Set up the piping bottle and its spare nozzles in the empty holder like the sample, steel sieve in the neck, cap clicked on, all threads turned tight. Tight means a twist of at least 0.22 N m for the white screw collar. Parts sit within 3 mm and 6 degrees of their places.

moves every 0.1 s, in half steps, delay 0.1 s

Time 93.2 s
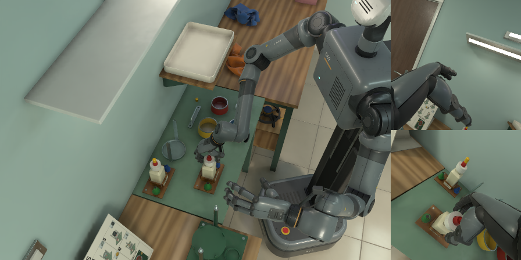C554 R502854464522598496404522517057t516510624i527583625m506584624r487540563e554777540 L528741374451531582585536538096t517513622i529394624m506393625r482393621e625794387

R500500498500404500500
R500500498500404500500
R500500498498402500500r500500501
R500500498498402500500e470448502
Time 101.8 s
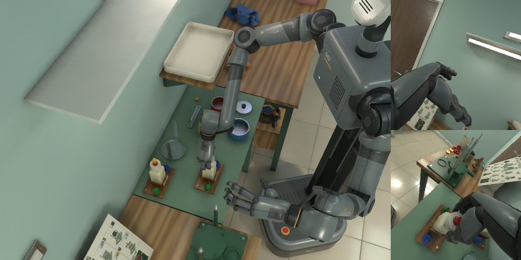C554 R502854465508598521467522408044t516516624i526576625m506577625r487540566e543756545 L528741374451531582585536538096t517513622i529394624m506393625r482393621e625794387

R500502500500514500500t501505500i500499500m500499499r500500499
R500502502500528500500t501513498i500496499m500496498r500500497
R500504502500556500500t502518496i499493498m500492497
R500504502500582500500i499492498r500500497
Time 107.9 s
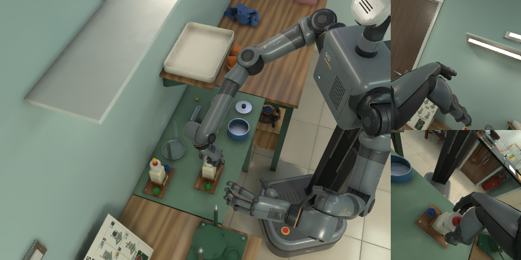C554 R502854465478597505594523474054t517511624i527582625m506582625r487540567e544759518 L528741374451531582585536538096t517513622i529394624m506393625r482393621e625794387

R500500502500506500500t500511500i499489500m500490500
R498500502500514500500t500504499i500497499m500498499
R498500500500528500500t501519496i499492498m500492497r500500498
R498500498500556500500t503533490i499485496m500486494r500500497e492494534
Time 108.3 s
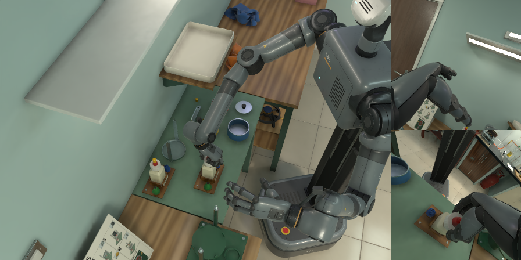C554 R502854465479597507591523466042t517516624i526575625m506575625r487540567e543759520 L528741374451531582585536538096t517513622i529394624m506393625r482393621e625794387

R498500498500582500500t504537489i499482496m500483494
R498500500500596500500t504537488i498479495m500480493r500500497
R498500502500598500500r500500497e492484568
R498500502500598500500t505536488
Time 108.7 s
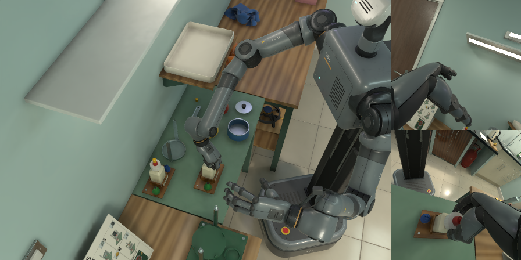C554 R502854464487597518556522420040t516519623i526575625m506575624r487540563e542757532 L528741374451531582585536538096t517513622i529394624m506393625r482393621e625794387

R496500502500596500500r500500497
R496500502500592500500
R498502502500586500500e504492538
R500502500500586500500r500501498e524538543
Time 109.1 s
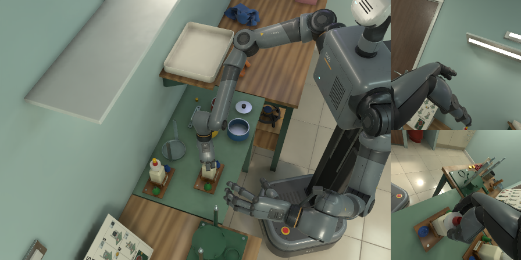C554 R501854464502598522492522403039t516519623i526575625m506575624r487540560e541753542 L528741374451531582585536538096t517513622i529394624m506393625r482393621e625794387

R500504502502594500500e542570544
R498504504502598500500
R500504504502600500500t506536488r500501498
R500504504502600500500
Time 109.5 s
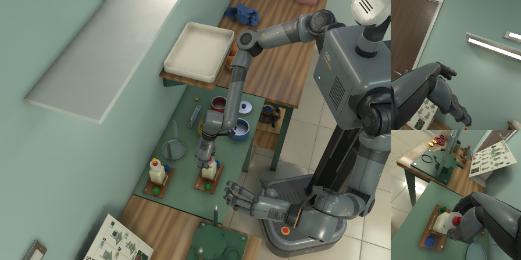C554 R502854465516598515432522430039t516519623i526575625m506575624r487541558e549767548 L528741375451531582586536537096t517513622i529394624m506393625r482393621e625794387

R500502504502600500500
R500502504502600500500
R502500504502600500500e520536463
R502500504502590498500
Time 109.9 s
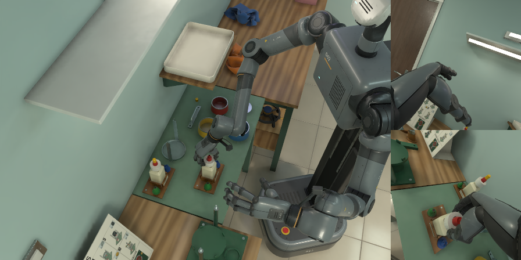C554 R502855465522598500403522494039t517519623i526575625m506575624r487542556e555776544 L528741374451531582586536538096t517513622i529394624m506393625r482393621e625794387

R502500502500572498500
R502498502500554498500
R504498504502538498500t510537487r500501500
R504498504502526498500
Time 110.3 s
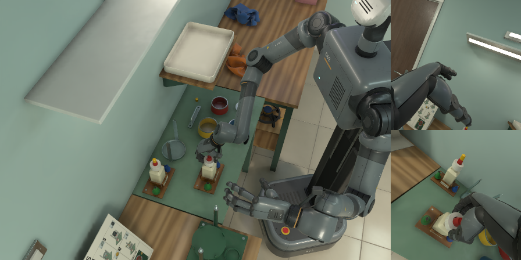C554 R502855464520597490411522539039t512519623i526574625m506576624r487542556e557780538 L527741374451531582585536538096t517513622i529394624m506393625r482393621e626794387

R504498504500516498500
hold
Rt514537487i498481495
hold
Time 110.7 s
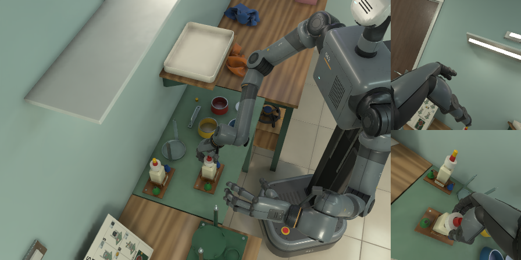C554 R502855464519598488414522546039t511519623i526574625m506576624r486543556e558781537 L527741374451531582585536538096t517513622i529394624m506393625r482393621e626794387

hold
R504498502502506496500t507520496i499490498m500489497
Rt499500500i500499500m500499500
R504498504500508498500t499499500i500501500m500501500
